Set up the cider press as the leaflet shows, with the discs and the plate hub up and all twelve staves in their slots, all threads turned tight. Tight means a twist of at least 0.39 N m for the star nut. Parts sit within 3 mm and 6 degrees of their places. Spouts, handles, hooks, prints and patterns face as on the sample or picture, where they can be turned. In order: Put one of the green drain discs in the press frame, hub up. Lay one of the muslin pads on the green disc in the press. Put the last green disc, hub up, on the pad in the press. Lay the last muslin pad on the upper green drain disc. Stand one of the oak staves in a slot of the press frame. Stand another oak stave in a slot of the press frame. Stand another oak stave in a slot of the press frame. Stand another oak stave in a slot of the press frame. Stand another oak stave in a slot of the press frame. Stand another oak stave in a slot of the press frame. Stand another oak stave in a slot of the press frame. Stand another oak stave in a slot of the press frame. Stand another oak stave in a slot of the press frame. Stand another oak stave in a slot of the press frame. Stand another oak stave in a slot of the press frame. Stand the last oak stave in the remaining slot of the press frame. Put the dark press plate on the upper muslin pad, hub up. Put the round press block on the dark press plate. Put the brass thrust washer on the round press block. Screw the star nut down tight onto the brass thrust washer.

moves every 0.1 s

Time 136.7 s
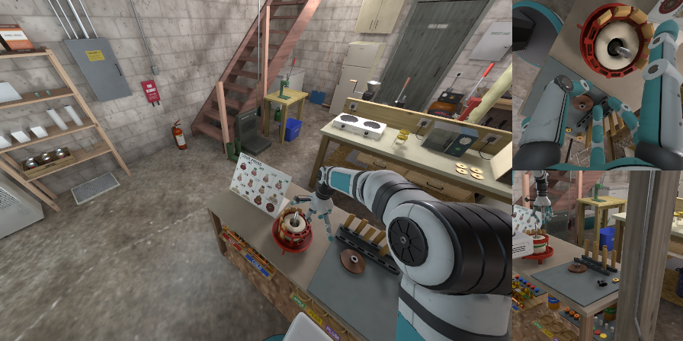C541 R571665361500600500582500557036t500474647i607466635m515521646r485521646l387463629e560550274

R563505488500496500500i504498497
R562507488500496499500i504499497
R562509489500495499500
R562509489500495499500i504499496
R563508489500496499500
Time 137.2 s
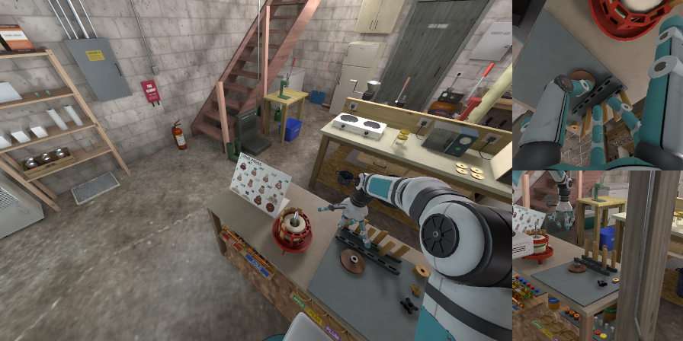C541 R605670355500600500577500563036t500474647i611464631m515521646r485521646l387463629e574553274

R563508489500496499500
R562509489500496500500
R562510488500496500500
R562511488500496499500
R562511489500496499500
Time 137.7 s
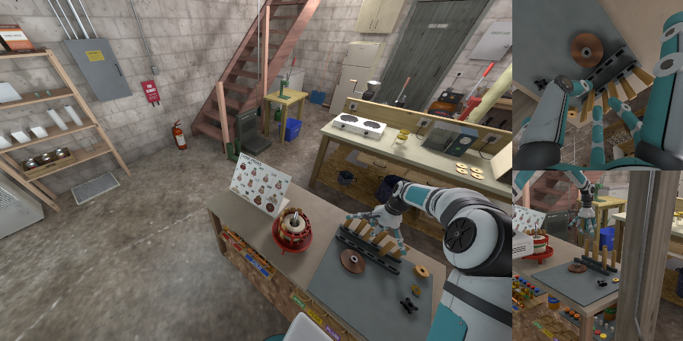C541 R638676350499600500572501569036t500474647i612464629m515521646r485521646l387463629e589561275

R562512489501496499500
R561514489501496499500
R560516489500496499500
R559518489500496499500
R552521490500496500500
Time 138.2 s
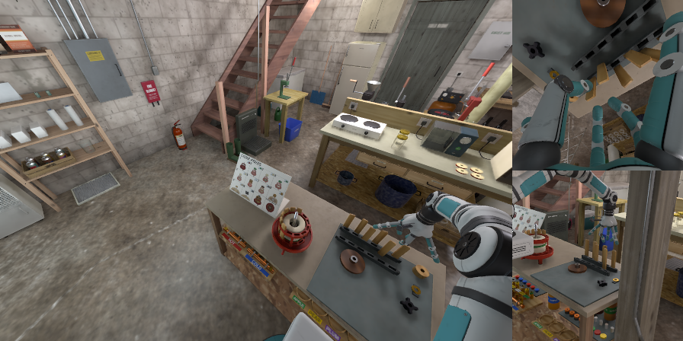C541 R671685344500600500566500575036t500474647i612464629m515521646r485521646l387463629e606576277

R542522492500497500500
R526521495
R512517497501499499500
R503509498
hold
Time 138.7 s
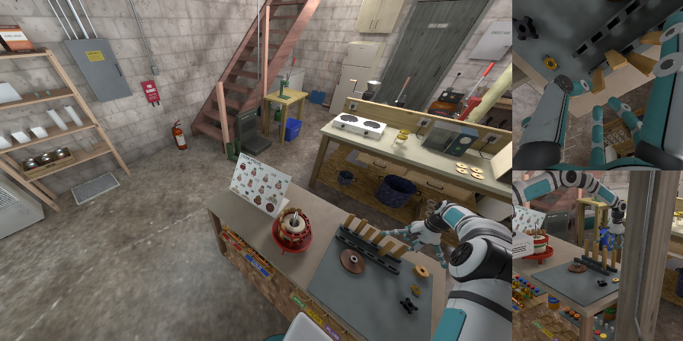C541 R681694342499600500564500577036t500474647i612464629m515521646r485521646l387463629e614589277

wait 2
R500499499
hold
R500500499t500502500m499499500r501499500
R500504499t500505500m497496500r503496500
R499509499t500505500
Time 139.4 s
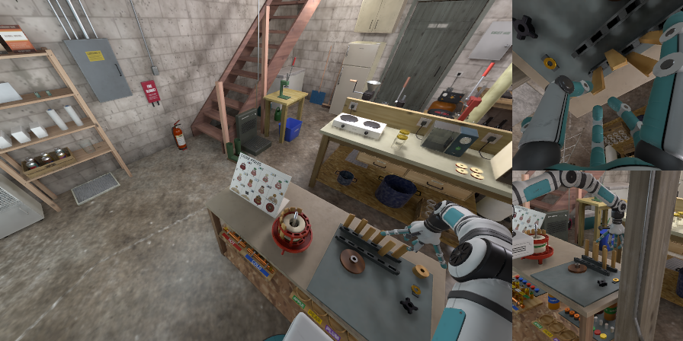C541 R681695343500600500564500576033t500476647i612464629m515520646r485520647l387463629e614589278

R499513499t500505500m497496500r503496500
R500515499t500505500m497496500r503496500
R500512499t500505500m497496500r503496500
R500507499t500505500m497496500r503496500
R499503499t500506500m497496500r503496500
